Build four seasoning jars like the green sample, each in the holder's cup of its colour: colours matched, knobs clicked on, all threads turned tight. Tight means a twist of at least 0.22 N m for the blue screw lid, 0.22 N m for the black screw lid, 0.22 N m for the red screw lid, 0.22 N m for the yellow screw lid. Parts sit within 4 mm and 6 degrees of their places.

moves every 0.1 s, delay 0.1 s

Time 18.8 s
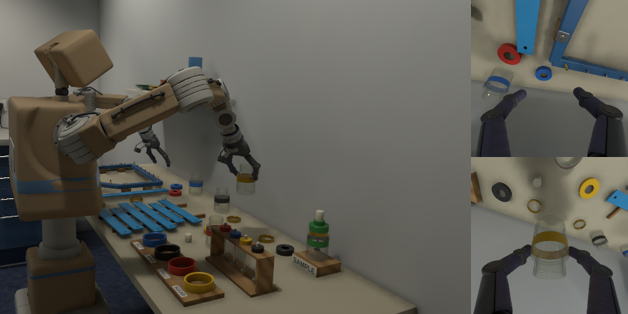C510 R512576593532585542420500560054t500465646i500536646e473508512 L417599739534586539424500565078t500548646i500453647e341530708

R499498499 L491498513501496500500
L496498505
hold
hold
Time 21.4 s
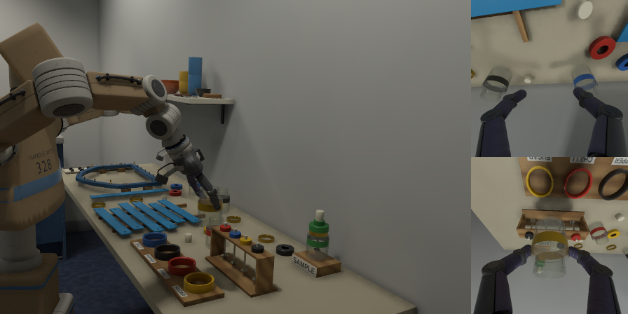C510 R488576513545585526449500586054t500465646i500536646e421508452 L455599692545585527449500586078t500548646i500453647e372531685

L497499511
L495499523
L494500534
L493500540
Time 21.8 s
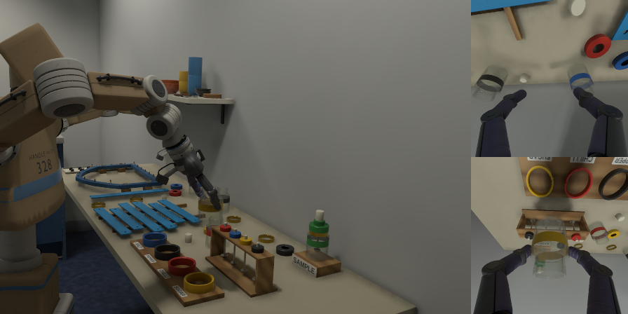C510 R488576513545585526449500586054t500465646i500536646e421508452 L454599697545585527449500586078t500548646i500453647e370532686

L492500543
L493499539
L495499529
L496499518
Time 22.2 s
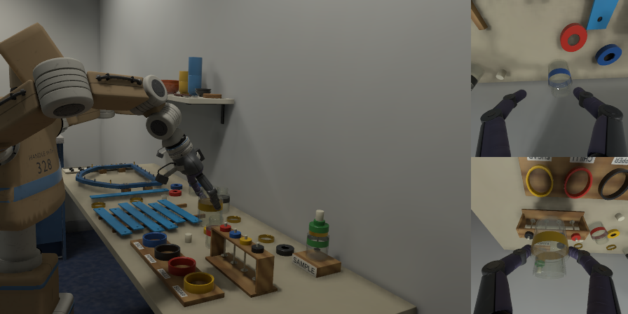C510 R488576513545585526449500586054t500465646i500536646e421508452 L451600715545585526449500586078t500548646i500453647e366534688

L497498508
L498498502
hold
hold
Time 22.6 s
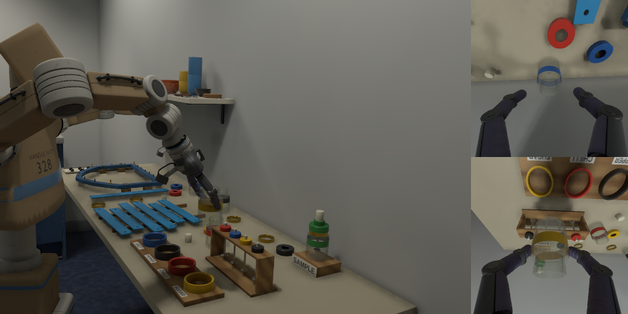C510 R488576513545585526449500586054t500465646i500536646e421508452 L450600720545585526449500586078t500548646i500453647e366534688

L504506500
L508515502
L510518504
L509517504
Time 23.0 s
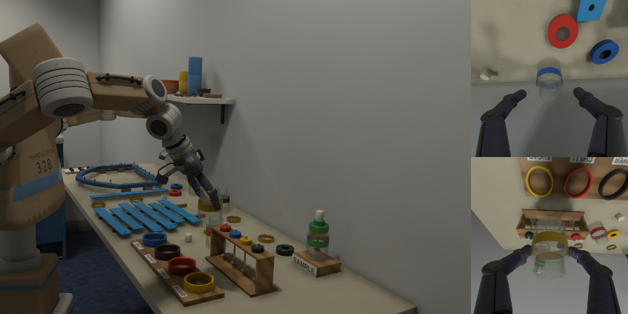C510 R488576513545585526449500586054t500465646i500536646e421508452 L453605721545585526449500586078t500548646i500453647e369535687

L509517504
L509516504
L508515504
L506513503
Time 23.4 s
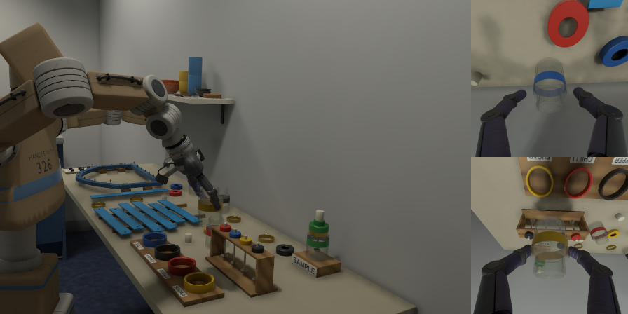C510 R488576513545585526449500586054t500465646i500536646e421508452 L457613724545585526449500586078t500548646i500453647e375539685

L503507502
hold
hold
hold
hold
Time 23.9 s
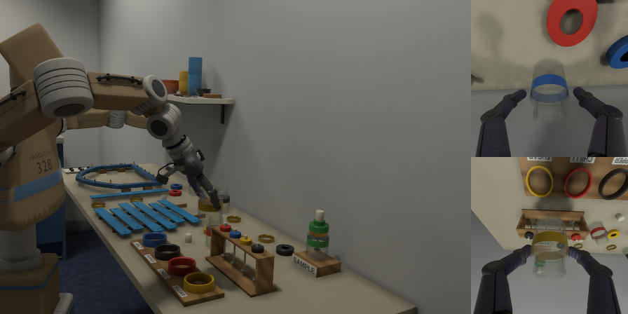C510 R488576513545585526449500586054t500465646i500536646e421508452 L459616725545585526449500586078t500548646i500453647e379541683

hold
L499497499
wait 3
Lt500489500i500512500
hold
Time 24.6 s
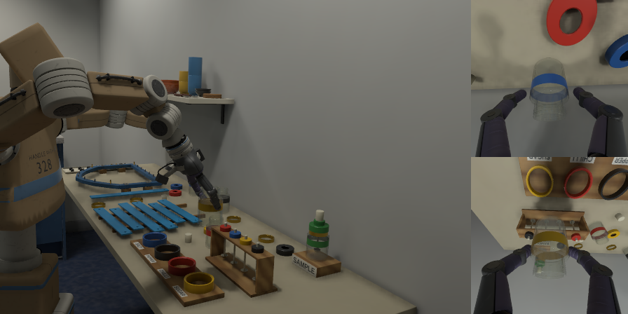C510 R488576513545585526449500586054t500465646i500536646e421508452 L459616725545585527449500586078t500548646i500453647e379541683

Lt500490500i500512500
Lt500498499i500505499
Lt500486497i500522495
Lt500473493i500538487
Lt500467489i500546481
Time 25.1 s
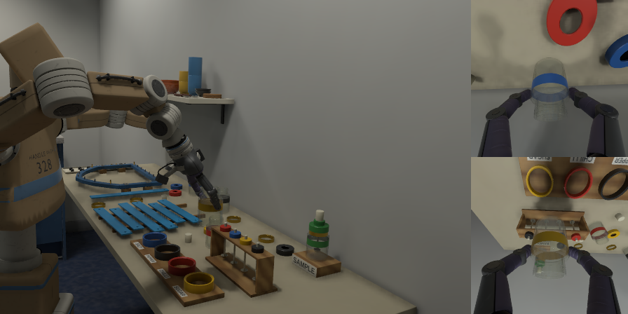C510 R488576513545585526449500586054t500465646i500536646e421508452 L459616725545585527449500586055t500537646i500465646e379541683

hold
R497504496 L496489496500502500500t500465488i500548479
R495516491e502504499 L491474493500504501500e493484503
R493528485e502516488 L486463485500508502500t500466489
R491536481 L481460473499512503500
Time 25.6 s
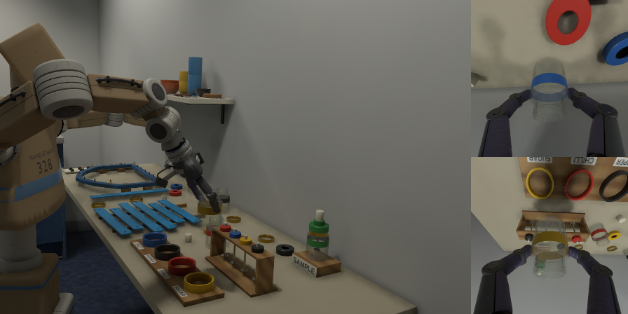C510 R487579512545585526449500586054t500465646i500536646e421509451 L458612724545586525452500588054t500536645i500465646e376538684

R490542479 L480464461499514504500
R490541480 L482472453499513504500
R492535483 L485480449499512503500
R494524488 L488485448499511502500
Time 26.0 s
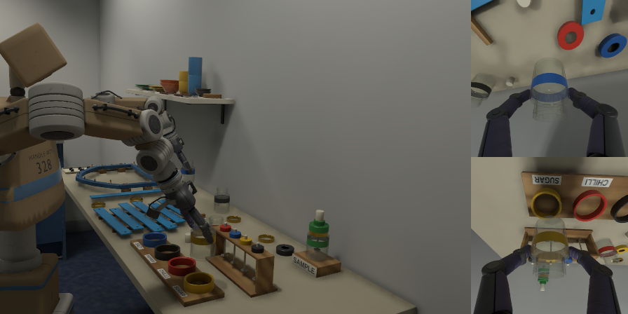C510 R484597504545585526449500586054t500465646i500536646e421519443 L451598709545588517468498595054t500536645i500465646e366532688

R496513493 L490490447499510502500
R498505497 L492493444499510502500e503493498
L493495443499510502500e508492496
L493496444499511501500e510492495
